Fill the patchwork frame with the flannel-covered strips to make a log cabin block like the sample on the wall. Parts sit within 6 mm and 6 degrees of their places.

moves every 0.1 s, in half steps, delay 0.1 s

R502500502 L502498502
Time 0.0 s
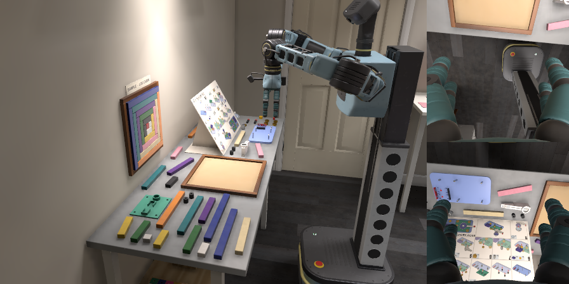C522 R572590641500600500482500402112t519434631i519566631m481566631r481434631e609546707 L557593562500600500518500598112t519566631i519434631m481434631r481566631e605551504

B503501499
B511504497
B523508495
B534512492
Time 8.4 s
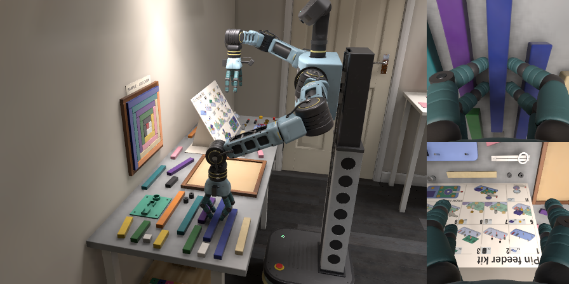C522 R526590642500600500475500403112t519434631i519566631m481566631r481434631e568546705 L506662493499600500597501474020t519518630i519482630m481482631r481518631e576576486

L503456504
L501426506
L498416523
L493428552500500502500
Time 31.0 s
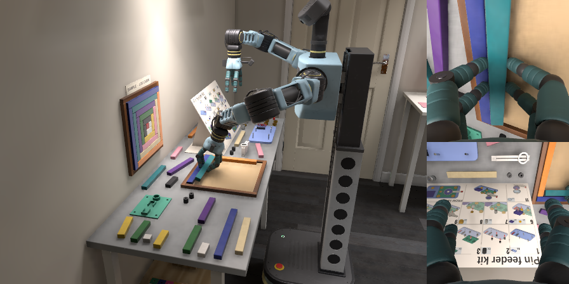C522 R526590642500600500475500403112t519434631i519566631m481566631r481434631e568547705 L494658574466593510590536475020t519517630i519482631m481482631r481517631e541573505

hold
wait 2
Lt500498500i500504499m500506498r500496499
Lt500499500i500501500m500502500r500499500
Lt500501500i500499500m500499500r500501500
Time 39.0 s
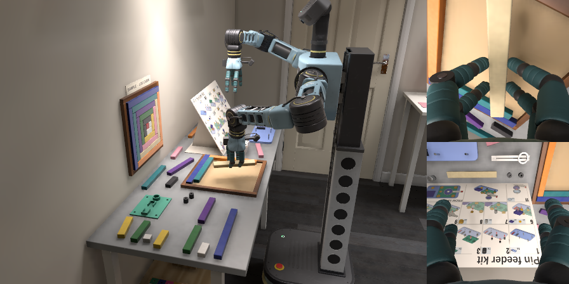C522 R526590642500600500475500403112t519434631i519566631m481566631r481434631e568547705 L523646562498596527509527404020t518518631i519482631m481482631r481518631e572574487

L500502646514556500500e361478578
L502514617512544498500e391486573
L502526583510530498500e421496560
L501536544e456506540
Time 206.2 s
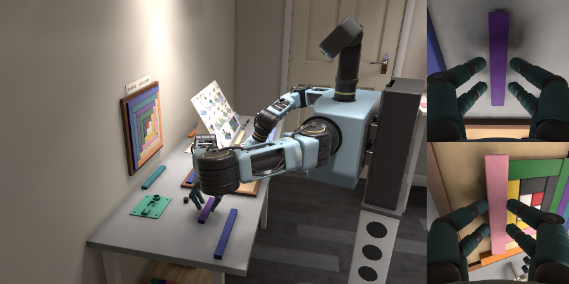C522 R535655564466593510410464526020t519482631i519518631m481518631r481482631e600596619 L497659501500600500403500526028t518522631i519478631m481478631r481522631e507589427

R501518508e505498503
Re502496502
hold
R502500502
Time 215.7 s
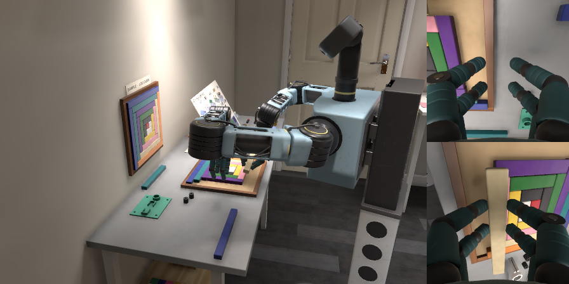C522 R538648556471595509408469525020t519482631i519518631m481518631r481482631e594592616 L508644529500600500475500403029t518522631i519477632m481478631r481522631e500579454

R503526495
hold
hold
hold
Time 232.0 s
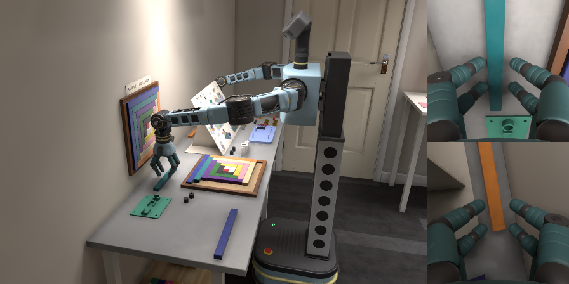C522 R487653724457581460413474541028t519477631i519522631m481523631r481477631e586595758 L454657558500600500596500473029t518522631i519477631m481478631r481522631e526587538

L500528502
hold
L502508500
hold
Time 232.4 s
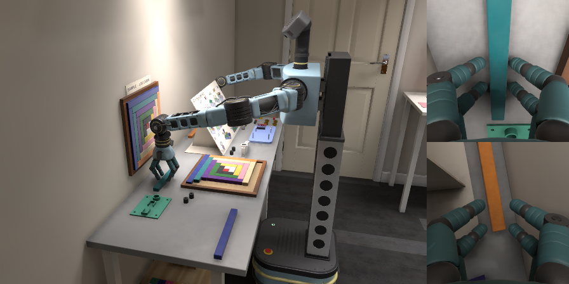C522 R487653724457581460413474541028t519477631i519522631m481523631r481477631e586595758 L453661559500600500596500473029t518522631i519477631m481478631r481522631e525589540

hold
Lt500496500i500506499m500505500r500495500
hold
Lt500496500i500506500
Li500502500
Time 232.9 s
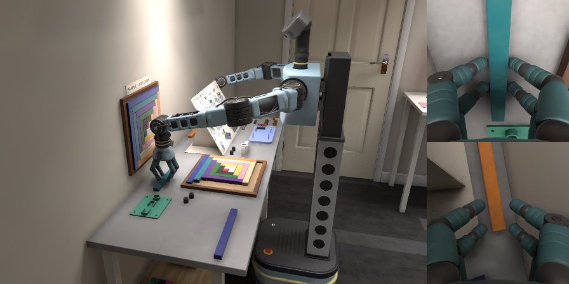C522 R487653724457581460413474541028t519477631i519522631m481523631r481477631e586595758 L453662559500600500596500473022t518519631i519481631m481481631r481519631e525589540

Lt500497499i500505498m500505498r500495498
Li500506498m500506498r500493498
Lt500497499i500506498r500494498
L502488502
L504472501
L504440499
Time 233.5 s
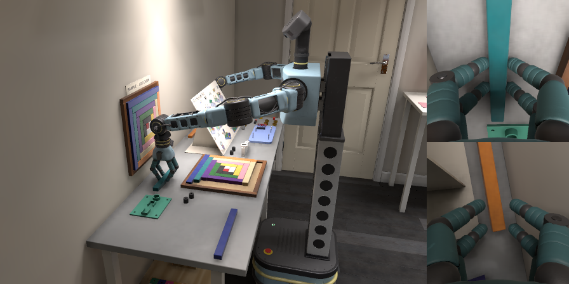C522 R487653724457581460413474541028t519477631i519522631m481522631r481477631e586595758 L453661559500600500596500473020t518518631i519482631m481482631r481518631e525589540

L510418496500504502500
L527422491501518504500
L551442487503536506500
L576468479504554510500
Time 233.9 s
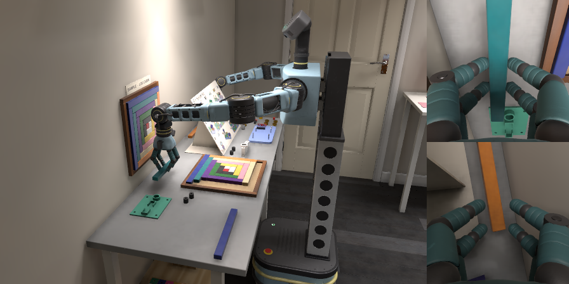C522 R487653724457581460413474541028t519477631i519522631m481523631r481477631e586595758 L455649558498600500594502467020t518518631i519482631m481482631r481518631e528586536

L595486474508568511500
L606496470510576510500
L610500467512580510500
L608500468512582508500
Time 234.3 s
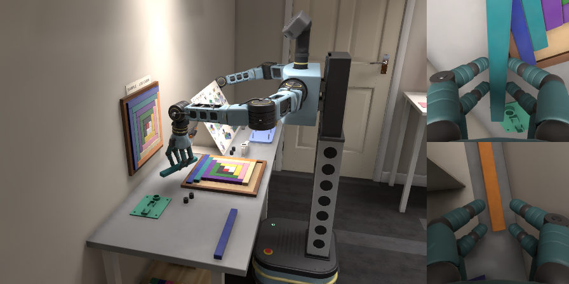C522 R487653724457581460413474541028t519477631i519522631m481523631r481477631e586595758 L471646554493600506574510433020t518518631i519482631m481482631r481518631e544586523

R502500502 L608500469514582508500
Re498502498 L608500469515582506500e604520468
L608500469517582503500
L608502469516582501500
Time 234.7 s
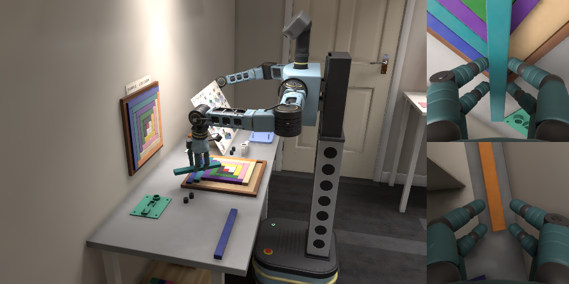C522 R487653724457581460413474541028t519477631i519522631m481523631r481477631e586595758 L489646548493598518533519407020t518518631i519482631m481482631r481518631e563588514

L606502470516580499500
L595504472516572497500
L579508476514562498500
L552526485508542497500e529512501
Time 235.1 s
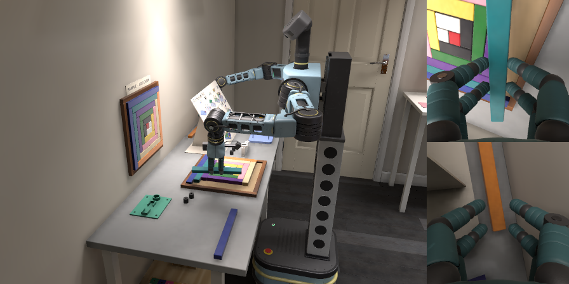C522 R487653724457581460413474541028t519477631i519522631m481523631r481477631e586595758 L507646544503596528489528405020t518518631i519482631m481482631r481518631e579591512

L531542493504524497500e510506500
L514538498e500504500
L506526499
hold
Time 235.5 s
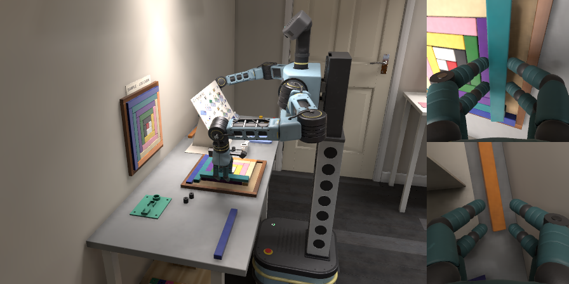C522 R487653724457581460413474541028t519477631i519522631m481523631r481477631e586595758 L512653542508595530475531408020t518518631i519482631m481482631r481518631e583593512

hold
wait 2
L500502500
L500508498
L500518500
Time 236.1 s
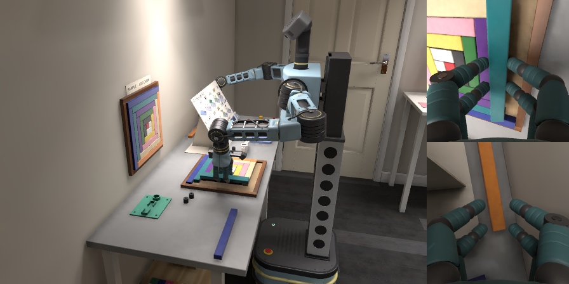C522 R487653724457581460413474541028t519477631i519522631m481522631r481477631e586595758 L512653542508595529475531408020t518518631i519482631m481482631r481518631e583593512

L500526500
L499524504
L495516507
L497508507500500500500
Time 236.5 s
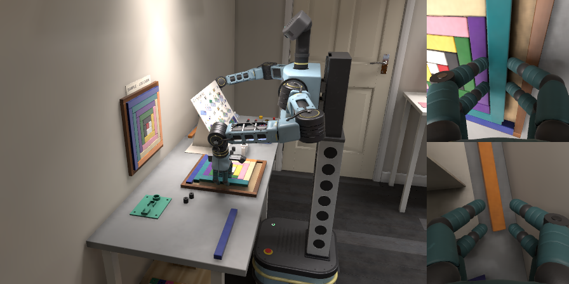C522 R487653724457581460413474541028t519477631i519522631m481522631r481477631e586595758 L512657542509595529475531408020t518518631i519482631m481482631r481518631e581592512

hold
hold
R497500496498500502500 Li500504499m500504499r500496499
R493500493494500503500 Lt500499500i500501500m500501500r500499500
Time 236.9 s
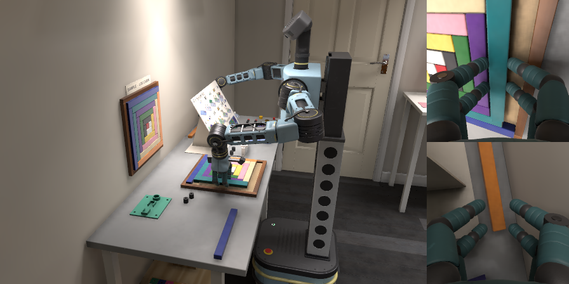C522 R487653724457581460413473541028t519477631i519522631m481523631r481477631e586595758 L511658543509595530475531408020t518518631i519482631m481482631r481518631e580592512

R490504491492500503500 L501500504t500501500i500499500m500499500r500501500
R490508491492500501500 L503500508t500503500i500497500m500497500r500503500
R495520493 L504500511m500497500
R499530496 L506498509
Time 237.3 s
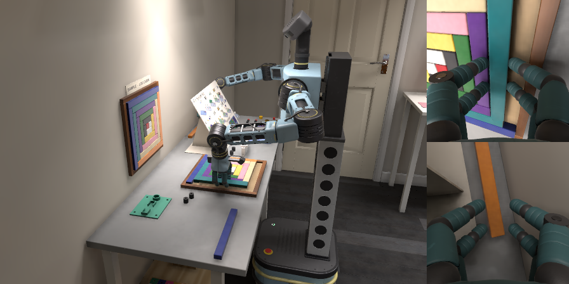C522 R486654723456579457413474542028t519477631i519522631m481523631r481477631e585596758 L511659543509595530475531408024t518521631i519481631m481481631r481521631e580592512

R502528500 L503496506
R502520500 L502490502
R504510501500500498500 L502472500
R504502501499498496500 L502454500
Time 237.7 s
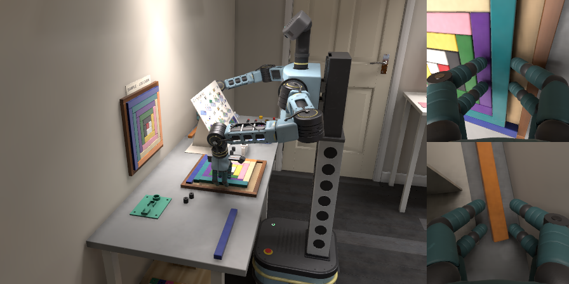C522 R485659722456579457413475542028t519477631i519522631m481522631r481477631e584598757 L511658544509595529475531408027t518523631i519479631m481479631r481523631e580592512

R506500501498496490500 L502444500i500499500
R506498501498494486500e478492492 L502446500m500499500
R508500499497494482500 L502462500i500499500
R508500499495496483500 L502480500
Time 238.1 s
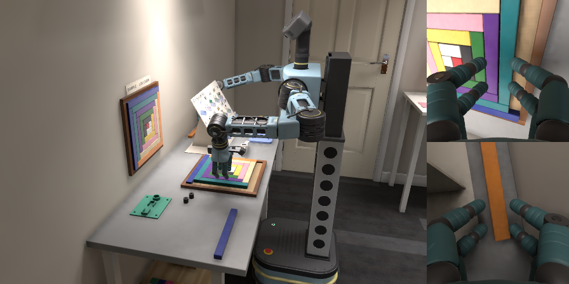C522 R486659722462581455411480541028t519477631i519522631m481523631r481478631e582598756 L511649544508595529475530408027t518522631i519478631m481479631r481522631e582592512

R510500498495498483500 Lt500501500
R510502498495498485500m500499500
hold
R506502499499498494500 L502498502
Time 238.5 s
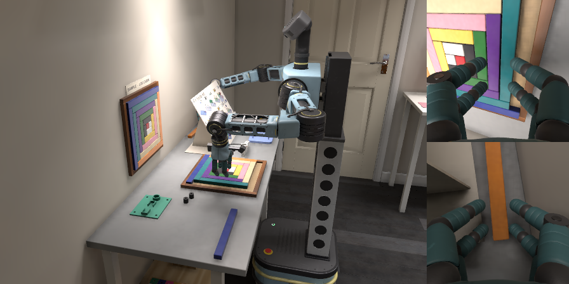C522 R488659722471583452409491539028t519477631i519522631m481523631r481479631e579597755 L511647544509595529475531408028t518523631i519478631m481478631r481522631e582592512

Rr500497501
hold
Rr500496501
Rr500495501
hold
Rt500504500i500495500m500495500r500502501
R504500501499498496500r500503501
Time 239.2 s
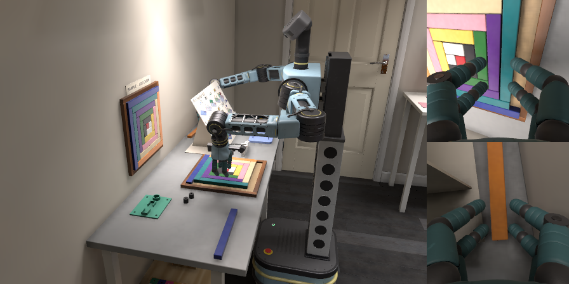C522 R488659722473583452408492539028t519477631i519522631m481522631r481480631e578598754 L511647544509595530475531408028t518523631i519478631m481478631r481522631e582592512

R505500503497496492500t500504500i500495500m500495500r500504500
R505500503496494490500t500504500i500496500m500499500r500499500
R504500501497494492500t500501500i500497499m500497499r500503499
Rt500502499i500494498m500492497r500507498
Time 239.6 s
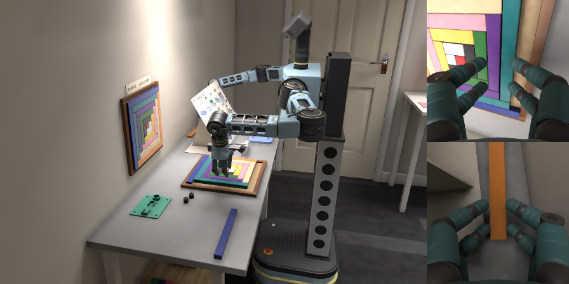C522 R488659722477583450407496537018t519482631i519517631m481519632r481482631e576598753 L511647544509595530475531408028t518523631i519478631m481478631r481522631e582592512

R502498502
Rt500503499i500495498m500491497r500509497
Ri500497499m500492498r500508498
R502492500
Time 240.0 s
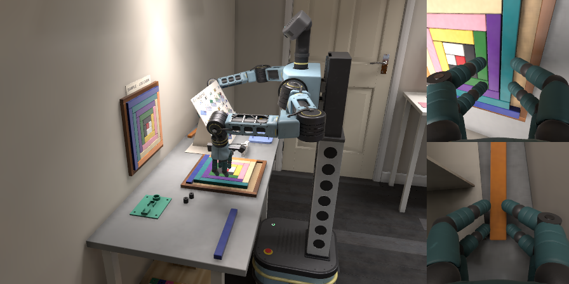C522 R489659722479584449407498535011t519484630i519512629m481518631r481483631e575598752 L511647544509595529475531408028t518523631i519478631m481478631r481522631e582592512

R502484500
R502474502
R502470502
R502478502
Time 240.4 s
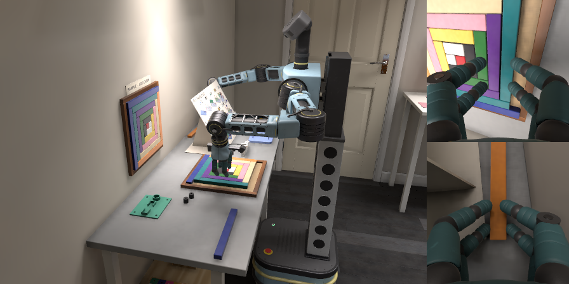C522 R489657722479584449407498536008t519486630i519510629m481518631r481483631e576597753 L511647544509595530475531408028t518523631i519478631m481478631r481522631e582592512

R502488500
hold
hold
hold
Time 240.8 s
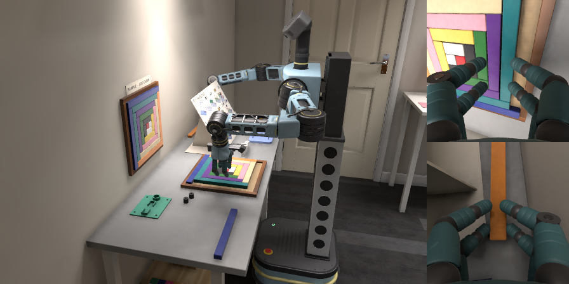C522 R489655722479584449407498536008t519486630i519510629m481518631r481483631e576596753 L511647544509595529475531408028t518523631i519478631m481478631r481522631e582592512

R503500506
R506500511
R511500527
R518498544502502498500
R524498567504504497500
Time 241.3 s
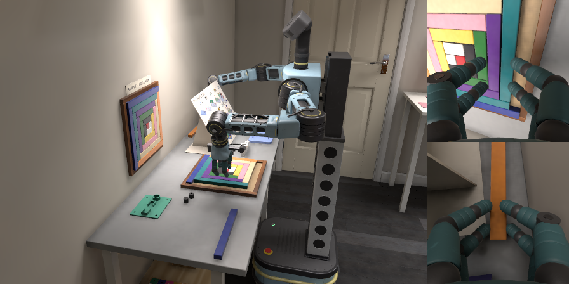C522 R489655725479584449407498536008t519486630i519510629m481518631r481483631e577596753 L511647544509595530475531408028t518523631i519478631m481478631r481522631e582592512

R528498584504504497500
R530500596504504499500e518494511
R531500600504504499500e516490509 Le498506500
R532500604506504499500
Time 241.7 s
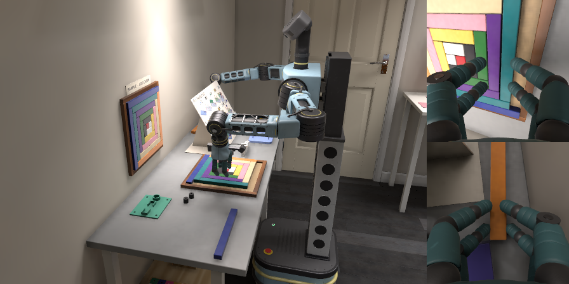C522 R494655740479585452407498538008t519486630i519510629m481518631r481483631e580596755 L511647544509595530475531408028t518523631i519478631m481478631r481522631e582592512

R531500602506504497500
R533498602506506497500
R537498601506508497500
R545500600506512497500
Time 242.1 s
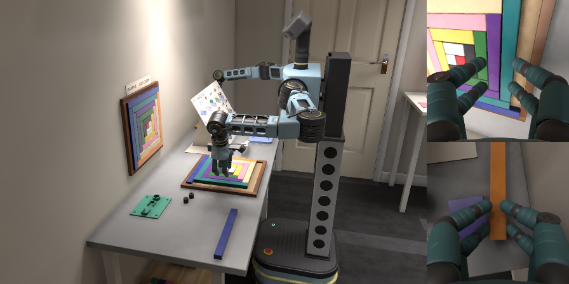C522 R499655758478586455409498541008t519486630i519510629m481518631r481483631e582595756 L511647544509595529475531408028t518523631i519478631m481478631r481522631e582592512

R551500597506516497500
R558500592506518499500
R561500583506518499500
R556506568504516497500
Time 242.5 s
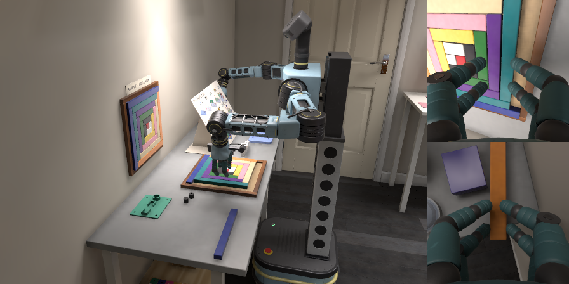C522 R508655775476588459413498549008t519486630i519510629m481518631r481483631e585595758 L511647544509595529475531408028t518523631i519478631m481478631r481522631e582592512

R545512549504514497500
R529520530
R517524515
R507520505
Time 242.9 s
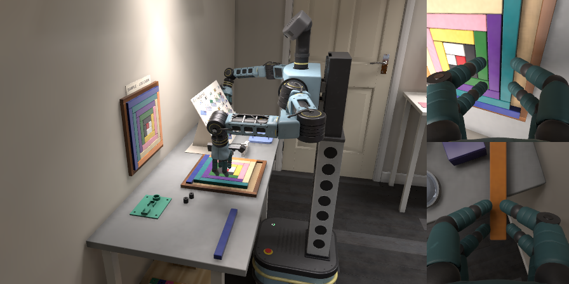C522 R515658783474589463417498555008t519486630i519510629m481518631r481483631e591595760 L511647544509595529475531408028t518523631i519478631m481478631r481522631e582592512

hold
R502504500
R502500500
hold
hold
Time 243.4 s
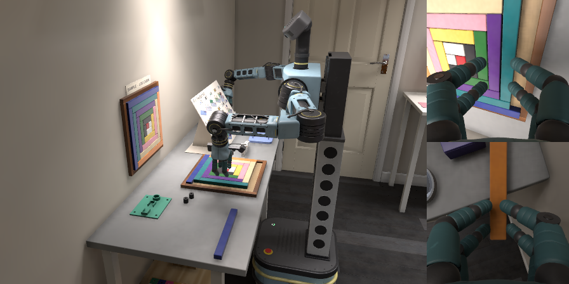C522 R515660784474589463417498555008t519486630i519510629m481518631r481483631e590596760 L511647544509595529475531408028t518523631i519478631m481478631r481522631e582592512

Rt500499500i500501500m500493498r500507498
Rt500496501i500506501m500497499r500502499
Rt500493502i500511502m500502500r500497500
Rt500493501i500511502m500504500r500495500
Rm500504500
hold
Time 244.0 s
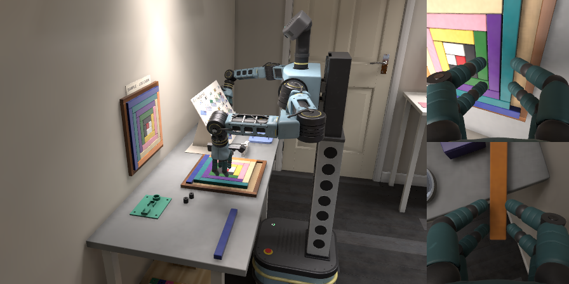C522 R515660784474589463417498555022t519480631i519518630m481520631r481480631e590596760 L511647544509595529475531408028t518523631i519478631m481478631r481522631e582592512

Rm500501500
hold
R502494500
R502488500e502488500
R499482494504500497500
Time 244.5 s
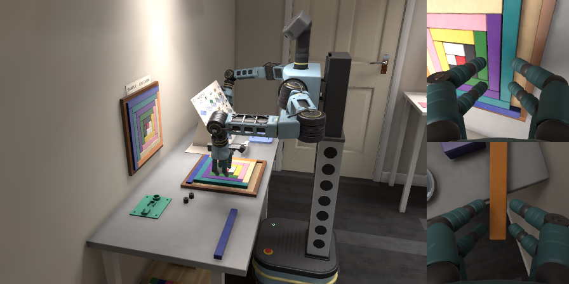C522 R515659784474589463417498555028t519478631i519522631m481523631r481478631e590596760 L511647544509595529475531408028t518523631i519478631m481478631r481522631e582592512

R494480487509502494500
R483482472520502484500
R468488453536502474500
R457494438545500466500
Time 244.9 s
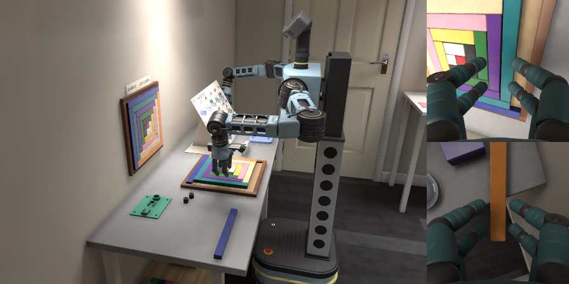C522 R513657781479593470417499556028t519478631i519522631m481523631r481478631e591593760 L511647544509595529475531408028t518523631i519478631m481478631r481522631e582592512

R454496435549500465500 L500500498
R463496447540500471500
R478496465527502481500
R491498483
